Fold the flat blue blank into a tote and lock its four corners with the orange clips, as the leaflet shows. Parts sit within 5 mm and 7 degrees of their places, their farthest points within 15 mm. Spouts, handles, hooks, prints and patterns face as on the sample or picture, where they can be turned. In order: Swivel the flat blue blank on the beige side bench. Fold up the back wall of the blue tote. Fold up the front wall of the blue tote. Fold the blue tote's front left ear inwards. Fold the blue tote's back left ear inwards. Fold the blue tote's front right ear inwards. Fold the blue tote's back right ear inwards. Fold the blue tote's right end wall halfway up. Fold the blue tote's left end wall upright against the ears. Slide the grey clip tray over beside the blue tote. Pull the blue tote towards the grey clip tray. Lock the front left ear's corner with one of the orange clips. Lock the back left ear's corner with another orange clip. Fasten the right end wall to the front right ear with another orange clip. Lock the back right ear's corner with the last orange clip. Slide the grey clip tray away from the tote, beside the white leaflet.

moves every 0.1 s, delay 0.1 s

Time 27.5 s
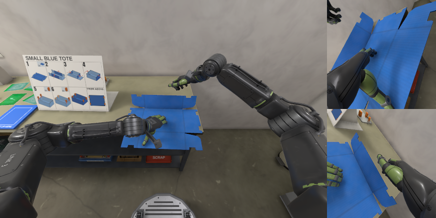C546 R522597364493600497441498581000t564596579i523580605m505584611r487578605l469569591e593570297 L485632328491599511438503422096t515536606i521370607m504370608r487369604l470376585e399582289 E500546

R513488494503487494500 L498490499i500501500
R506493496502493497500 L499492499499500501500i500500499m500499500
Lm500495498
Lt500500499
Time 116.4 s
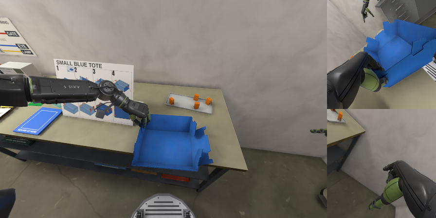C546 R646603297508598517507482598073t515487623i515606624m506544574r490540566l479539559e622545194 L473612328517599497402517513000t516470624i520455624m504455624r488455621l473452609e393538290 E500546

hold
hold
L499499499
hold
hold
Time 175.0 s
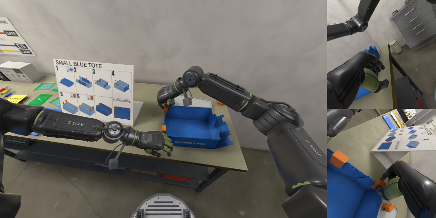C546 R499607348502598517400501510005t515531624i516556625m507545563r490543556l478542550e585572301 L497621297542591500409542500031t515476624i521431625m504430625r487430621l473428609e390553288 E500546

R499505490
R500509494t505532486 Ll500501500
R501510498
R500507500
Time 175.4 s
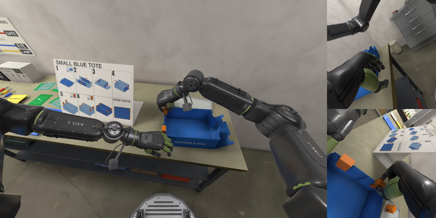C546 R499609345502598518401500511005t515531624i516556625m507545563r490543556l478542550e587574300 L497621297542591500409542500031t515476624i521431625m504430625r487430621l473428610e390553288 E500546

hold
hold
hold
R501502500t503517495i503483494 Lt500511500i500489500m500489500r500489500l500490500
Rt499500500i500499500 Ll499489500
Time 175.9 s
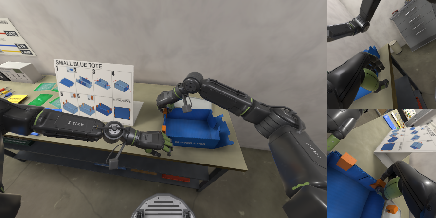C546 R499610345502598518401500510005t515531624i516556625m507545563r490543556l478542550e587574300 L497621297542591500409542500031t515476624i521431625m504430625r487430621l473428610e390553288 E500546

R501501500t500498500i500502500 Ll500488499
Rt500496500i499504500 Li500497500l500496499
R500499500t500491500i499512499m500500502r500499502l500499501
Rt500478500i499526499m500501504r500498506l500499503 Ll500501500
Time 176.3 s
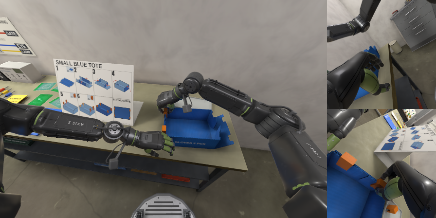C546 R499611345502598518401501510009t515528624i516559626m507545563r490543556l478542550e587574300 L497621297542591500409542500052t515487624i521420625m504420625r487420621l473416609e390553288 E500546

Rt500470500i499533499m500500505r500499505l501498506
R500495499t501476500i500529500m500498508r500499503l501499504 L500498497
R500484499t500485500m499498507r500500502 L500491491
R501472498r500500502l500500502 L499483485
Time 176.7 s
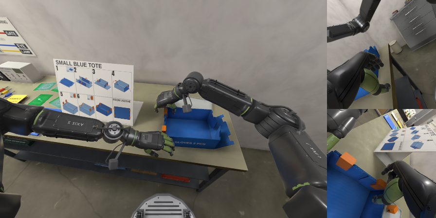C546 R499610345502598518401500510053t515500625i514592625m507545569r490541561l479540555e587574300 L497621297542591500409542500053t515487624i521420625m504419625r487419621l473417609e390553288 E500546

R506469497m500500502r500500502e504483502 L500478487
R513472496m500500501r500500502e511484498 L501475493
R525479495r500500502l500500502 L502473501
R537484493r500500502 L503472507
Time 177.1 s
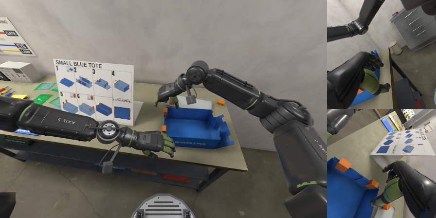C546 R502598344502598518401500510062t515494625i515599625m506543574r490541563l478540557e589568300 L497612293542591500409542500053t515487624i521420625m504419625r487419621l473417609e389544286 E500546

R543488489500501501500r500500502 L507473510
R545491485499503503500l501500501 L511475510500500501500
R546494479499506506500 L517479510501497505500
R545496474499509509500 L521483510503494510500
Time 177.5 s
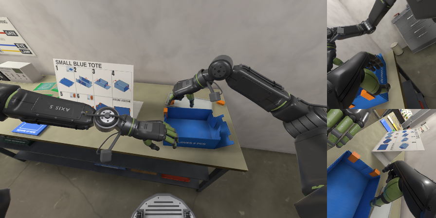C546 R519593340501598518401498513062t515494625i515599625m506543574r490541565l478539559e603566292 L500600297542591500409542500053t515487624i521420625m504419625r487419621l473417609e391535286 E500546

R545498470499511510500 L526487509505493512500
R545498469499512511500 L528490509505492512500
R544498469499512511500e537485433 L529491510505492512500
R544498469499511510500 L529491511505492512500
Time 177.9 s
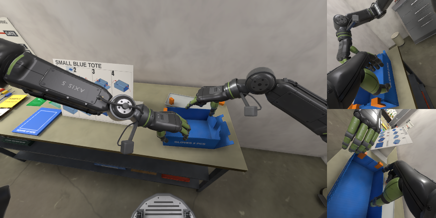C546 R538592328489598518405484528062t515494625i515599625m506543574r490541566l479539559e621567268 L509595302526596508404527492053t515487624i521420625m504419625r487419621l473417609e414510289 E500546

R544498469499511510500 L529491510504492512500
R543498469499511511500 L529492509504492512500
R544499469499512510500 L529492510505493512500
R541499472499511509500 L527492509505493511500
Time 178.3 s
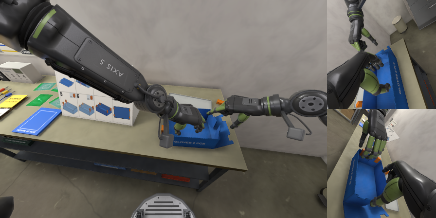C546 R556591315476595519415470543062t515494625i515599625m506543574r490541566l479539559e632554236 L522591307507598516402510481053t515487624i521420625m504419625r487419621l473417609e444493280 E500546

R525498483500507506500 L516495505503495507500
R508498494
R498499500499500500500
hold
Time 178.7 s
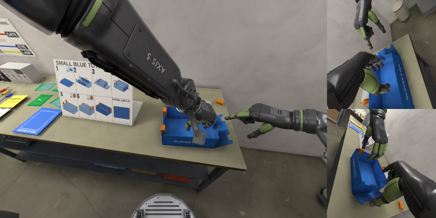C546 R567591308469593522423462552062t515494625i515599625m506543574r490541566l479539559e629544220 L529589311494598520403500475053t515487624i521420625m504419625r487419621l473417609e461488270 E500546

hold
hold
hold
Ri500501500m500500501
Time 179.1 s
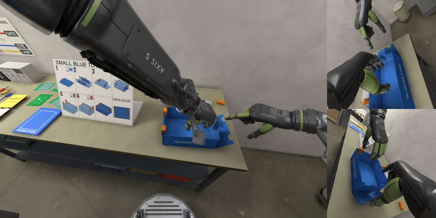C546 R567591308469593521423463552062t515494625i515599625m506543574r490541566l479539559e630544219 L529589310495598520403500475053t515487624i521420625m504419625r487419621l473417609e462488269 E500546

Rt500498500i502502500m500501512r499500503l500499501 L499499500
Rt500496499i504504499m499511532r499500525l501497515
Rt501495499i505505499m498540547r496526551l499509538
R499499500t501495499i504505499m498559538r494558551l494540547
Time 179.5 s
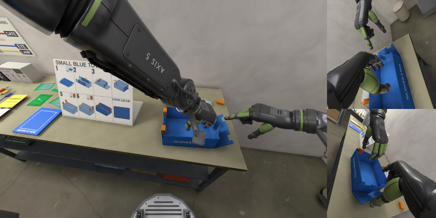C546 R567591308469593521423463552065t515492624i517601625m506544588r490539572l479538563e630544219 L529589310495598520403500475053t515487624i521420625m504419625r487419621l473417609e462488270 E500546

Rm499552518r498560530l491566527
Rm500524503r501543506l491556505
Rm500510499r502518498l498530493
Rm500504500r501508499l501509496
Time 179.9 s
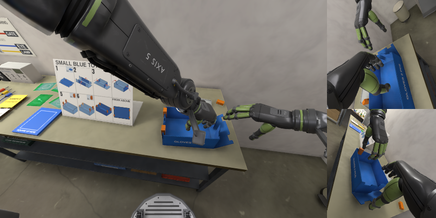C546 R567591308469593521423463552096t516488623i521606624m504603625r487599623l471595606e630544219 L529589310495598520403500475053t515487624i521420625m504419625r487419621l473417609e462488270 E500546

hold
Lt499502501i499497501m500504499
Lt500509501i498489501m501520490r501510498l500506500
Lt500518501i496484501m502534470r502533479l503525495
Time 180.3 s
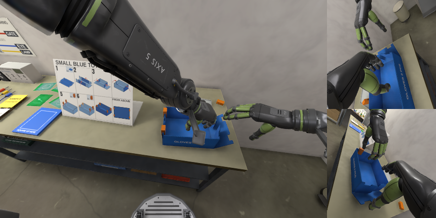C546 R567591308469593521423463552096t516488623i521606624m504606625r488607622l472604602e630544219 L529589310495598520403500475053t515488624i521419625m504420625r487419621l473417609e462488270 E500546

Lt500521499i495479498m502531460r502539459l506542475
Lt500516497i496485497m502517462r501526453l505537456
Lt500508498m501505481r500509467l502517459
Lm500502492r501502488l501503477
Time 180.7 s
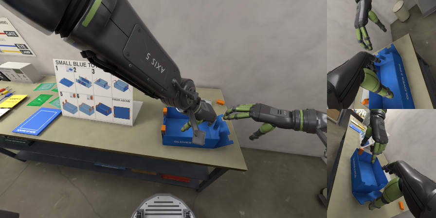C546 R567591308469593521423463552096t516488623i521606624m504606625r488607622l472604602e630544219 L529589310495598520403500475068t515510624i516396625m506456585r489459583l478459585e462488270 E500546

Lm500500496r501500497l500499492
Rt499505501i500496501m500495500r500495500l500497502 L498499502t500493501i500504501r501500496l501500496
Ri500495501 L494500520500497500500t500488501i500512501
Ri500495501m500495500 L489501541500493500500t500487501i500512501
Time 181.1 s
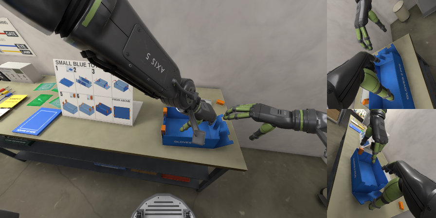C546 R567591308469593521423463552096t516489623i521605624m504606625r488606622l472604603e630544219 L529589311495598520403500475068t515510624i515398625m506457575r490460569l478461561e462489270 E500546

Rr500498500 L487502551500492500500t500488500e494514524
L486502553500492500500t500488500i500508499e492517526
L486502553500491500500t500489500i500510500e493519525
L486501552500491500500t500494500e493520525
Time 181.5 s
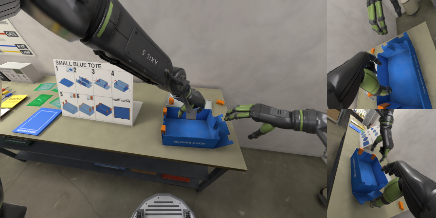C546 R567591308469593521423463552093t515493624i521600625m504601625r488601622l472601604e630544219 L523590331493598519407500464045t515494624i515411626m506457575r490460566l479461559e459494279 E500546

L487501551501491500500t500496500e492523525
L487501551501491500500t500495500i500505500m500500499e491526526
L487504549501491500500t500499500i500501500e492529525
L488506546501492500500t500494500i500507499r500500499e493531524
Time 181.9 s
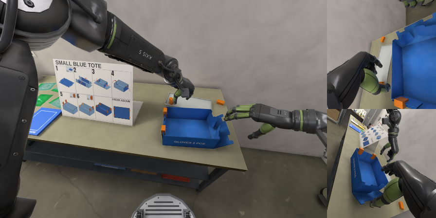C546 R567591308469593521423463552093t515493624i521600625m504601625r488601622l472601604e630544219 L517591353490598517412500452033t515487625i515420626m506457574r490460566l479461559e454505291 E500546

L490512539501494500500t500501500i500498500r499500500e494534523
L491517534501496500500r499500500e495536521
L492523528501497500500t500503500i500496500m500500501r500500501e497538518
L494526524501497499500e498539516
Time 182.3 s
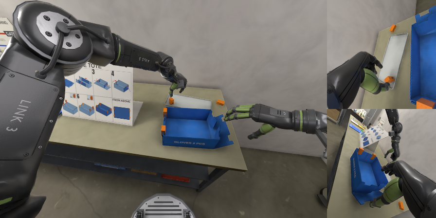C546 R567591308469593521423463552093t515493624i521600625m504601625r488601622l472601604e630544219 L513597371488598516417499444031t515485625i515421626m506457574r490460566l479461559e450520301 E500546

L495527522501497499500e499540514
L494526521501497500500e500540511
L495518513
hold
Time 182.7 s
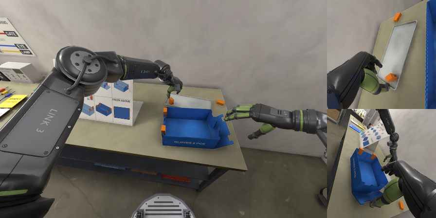C546 R567591308469593521423463552093t515493624i521600625m504601625r488601622l472601604e630544219 L510609382487598516420500440033t515486625i515420625m506457575r490460567l479461559e449537307 E500546

hold
L499498498
hold
hold
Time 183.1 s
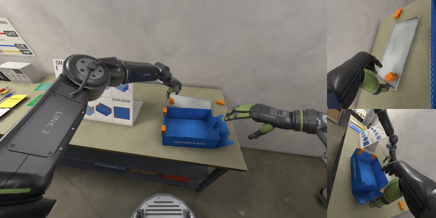C546 R567591308469593521423463552093t515493624i521600625m504601625r488601622l472601604e630544219 L509611383487598517420500440033t515486625i515420625m506457575r490460567l479461559e450539307 E500546

R498499500
R498499500 L499498500
hold
hold
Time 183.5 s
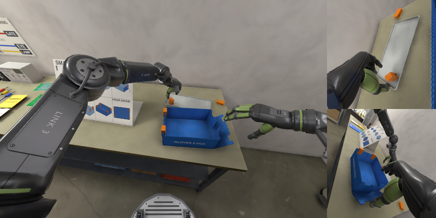C546 R567591308469593521423463552093t515493624i521600625m504601625r488601622l472601604e630544219 L509611383487598517420500440033t515486625i515420625m506457575r490460567l479461559e450539307 E500546

hold
L497508499500499500500t500494500i500505500
L496517500500498500500e499514502
L497519500i500505500e497520503
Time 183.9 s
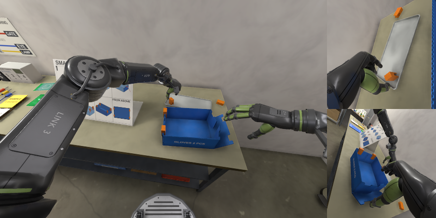C546 R567591308469593521423463552093t515493624i521600625m504601625r488601622l472601604e630544219 L509613384487598516421500439030t515484625i515422625m506457575r490460567l479461559e450540307 E500546

L497515500t500496500i500505500e497518503
L498513499t500496500i500505500e498514501
L499511499t500496500i500505500e502512502
L500507499t500495500i500505500e502508500
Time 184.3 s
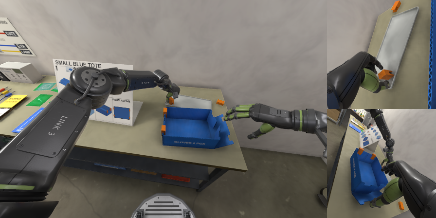C546 R567591308469593521423463552093t515493624i521600625m504601625r488601622l472601604e630544219 L508620384487598516421499438021t515479625i515428626m506457575r490460567l479461559e448547308 E500546

Lt500495500i500505500
Lt500495500i500505500
Lt500495500i500505500
Lt500495500i500505500
